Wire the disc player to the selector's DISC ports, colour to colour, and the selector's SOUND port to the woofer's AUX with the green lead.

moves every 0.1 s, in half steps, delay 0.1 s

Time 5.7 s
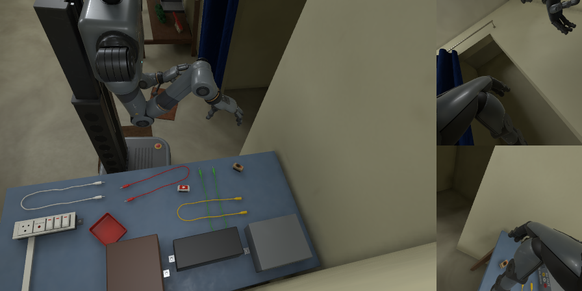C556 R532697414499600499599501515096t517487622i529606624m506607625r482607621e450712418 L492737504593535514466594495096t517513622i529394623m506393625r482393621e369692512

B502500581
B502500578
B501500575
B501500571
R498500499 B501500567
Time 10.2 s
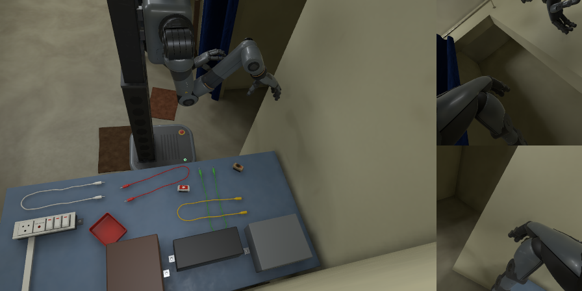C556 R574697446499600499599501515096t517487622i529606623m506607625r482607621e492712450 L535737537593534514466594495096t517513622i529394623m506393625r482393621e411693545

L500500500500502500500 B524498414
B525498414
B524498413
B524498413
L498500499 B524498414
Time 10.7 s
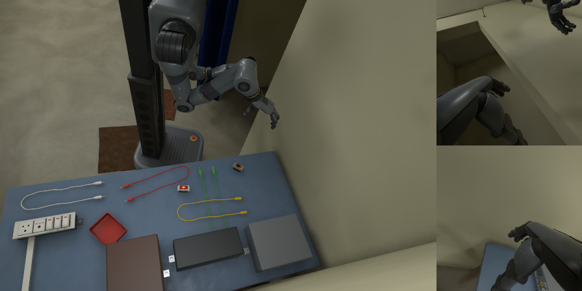C556 R566697411499600500599501483096t517487622i529606623m506607625r482607621e490712441 L558737509592534483466594506096t517513622i529394623m506393625r482393621e444693557

B524498415
B524498416
B523498417
B522498419
B522498422
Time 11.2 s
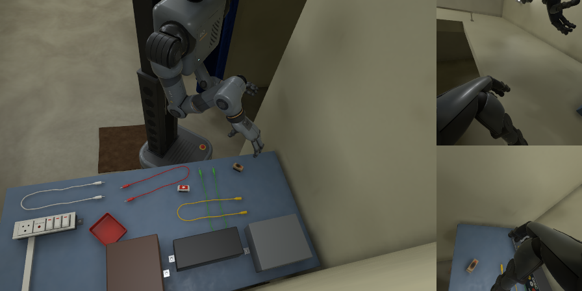C556 R548697380499600500588501453096t517487622i529606623m506607625r482607621e485712433 L571737476582534455470594516096t517513622i529394623m506393625r482393621e478693557

B522498425
B521498428
B519498431
B518498434
B517498438
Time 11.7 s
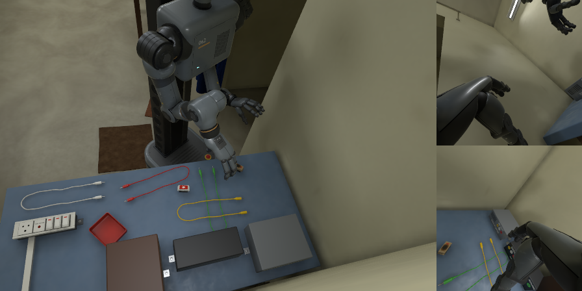C556 R525697359499600500571501430096t517487622i529606623m506607625r482607621e479712427 L574738444567534434476594524096t517513622i529394623m506393625r482393621e507693548

B516498443
B515498448
R502500501 L502500501 B514498452
B512498456
B510498462
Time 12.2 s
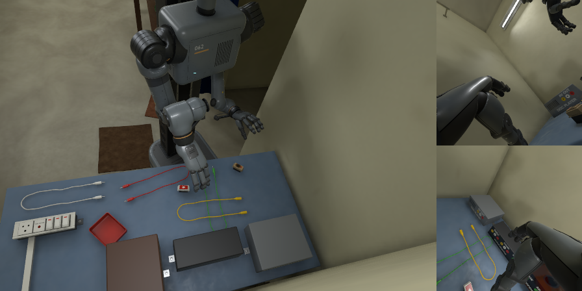C556 R504697347499600500555501416096t517487622i529606623m506607625r482607621e474712424 L570737421551534421481594529096t517513622i529394623m506393625r482393621e527693537

B509499467
L499500502500498500500 B508499472
B506499476
B505499482
R502498501 L500498503 B503499487
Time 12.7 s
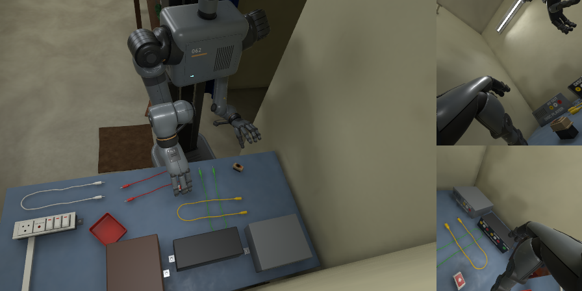C556 R491697343499600501545501411096t517487622i529606623m506607625r482607621e470712423 L566738408542534416485594531096t517513622i529394623m506393625r482393621e536693528

B501499493
L502500501
hold
hold
hold
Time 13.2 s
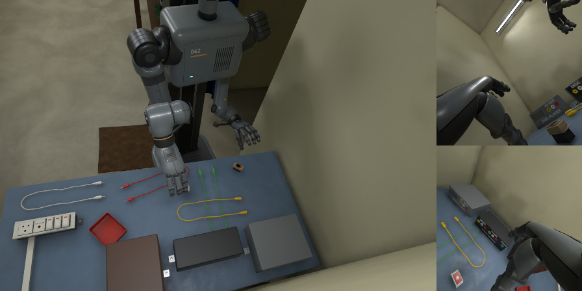C556 R489697343499600500543501410096t517487622i529606623m506607625r482607621e470712422 L565737407540534415485594531096t517513622i529394623m506393625r482393621e538693527

hold
hold
B500500500
Rm500498500
Rm500481499r501490501
Rm500456486r504458495
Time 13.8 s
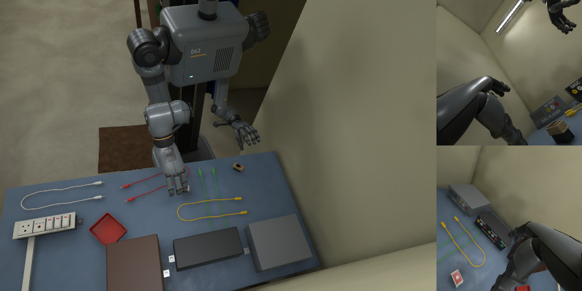C556 R489697343499600500542501409096t517487622i529606623m506607625r482607621e470712423 L565737406540534415485594531096t517513622i529394623m506393625r482393621e538693527

Ri500499500m500444464r505437468
Rm500457457r504447448
Rm500480468r501475453
Rr500495475
Rm500498493r500500492
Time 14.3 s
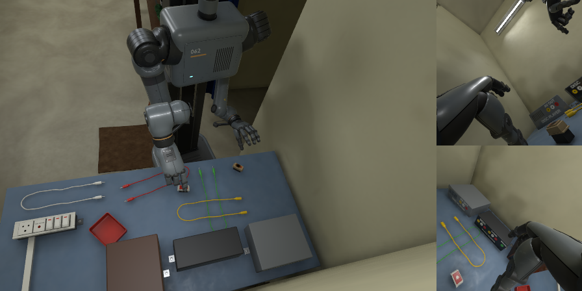C556 R489697343499600500542501409071t517487622i529605624m506545583r487540575e470712423 L565737406540534415485594531096t517513622i529394623m506393625r482393621e538693527

Ri500499501m500500495r500500497
R515512497502506497500t500506502i499489502e489502504
R536532493505514494500t500511502i498483500e474506507
R557550489507520491500t500512502i499486499e461506508
R575560485509522489500t500511500i499490493e456504501
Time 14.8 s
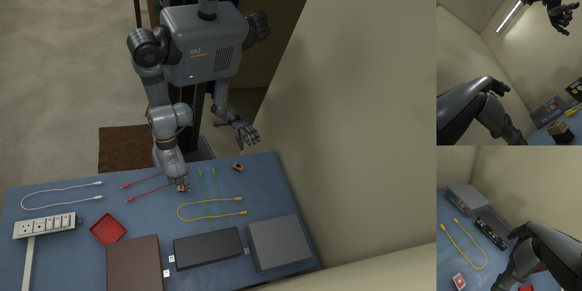C556 R493700342501600502538502408061t517492623i528595625m506544575r487540567e467713423 L565737406540534415485594531096t517513622i529394623m506393625r482393621e538693527

R584566484509524489500t500510494i499490486e456502491
R585570486508524486500t500509491i499489486e459500481
R585570486508524486500t500511485i499490491e465498473
R585570486507522488500t500511488i499490497e473496463
R585570486506522487500t500511492i499494499e478494457
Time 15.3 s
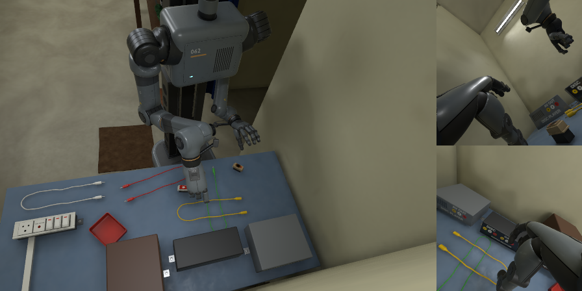C556 R514718339512599509517507402034t517510615i527576610m506544575r487540567e457713420 L565737406540534415485594531096t517513622i529394623m506393625r482393621e538693527

R582572486506522487500t500510497i499495500e483492454
R581574485504522485500t500506499i500495500e491488450
R578576485504524485500e503488454
R574576487504524485500e514488460
R567574489503522487500t500501500e520488468
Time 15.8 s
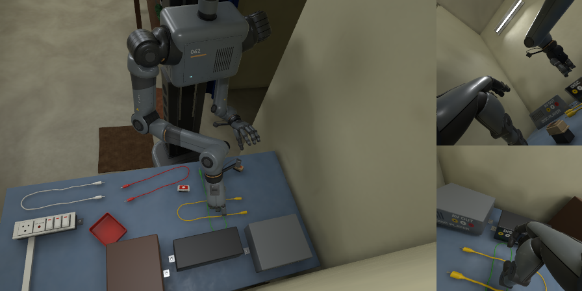C556 R536737335525596510497511401016t517523608i526566609m506544575r487540567e454711407 L565737406540534415485594531096t517513622i529394623m506393625r482393621e538693527

R553564491501518488500t500502500e518488471
R538550494502512491500t500502500e515492481
R522534495499506494500t500499500i500499500e513498493
R512516497500502497500t500504499i499495498m500500498r500500498e508500499
R506506499500502497500t500502500i500500499m500499500r500500499
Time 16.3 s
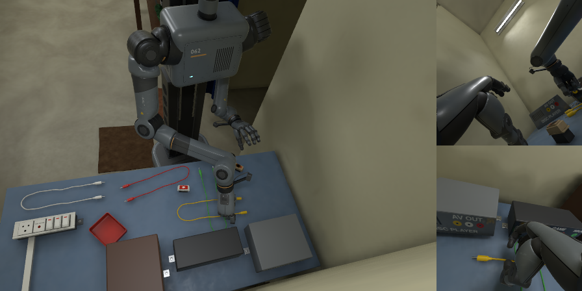C556 R549753332534594507484513402014t517525608i526565609m506544575r487540567e459709401 L565737406540534415485594531096t517513622i529394623m506393625r482393621e538693527

R503502500i500501500r500500501
Ri500503501m500500501r500500501
hold
hold
R512504504e503494487
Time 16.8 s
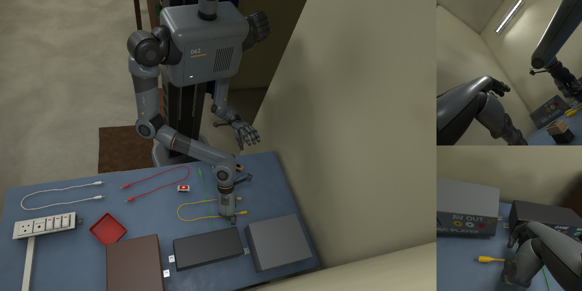C556 R550754332535593507484513402011t517527608i526565609m506544575r487540567e459709401 L565737406540534415485594531096t517513622i529394623m506393625r482393621e538693527

R523508506e507490475
R532514508500498500500e517490478
R537518508e522490479
R535522510500498500500e520488478
R528526507e518490484
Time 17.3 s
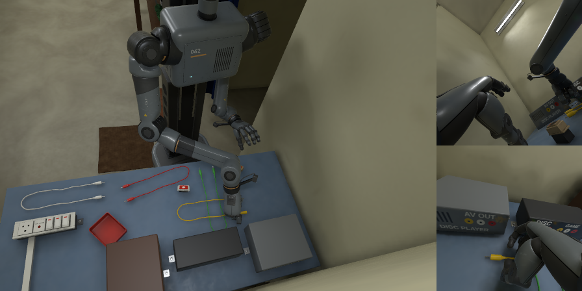C556 R557757334535593507484513402011t517527608i526565609m506544575r487540567e462707396 L565737406540534415485594531096t517513622i529394623m506393625r482393621e538693527

R516526505e513492490
R509524502e505494491
R503518500e500494490
R500512500e499496489
R499506502
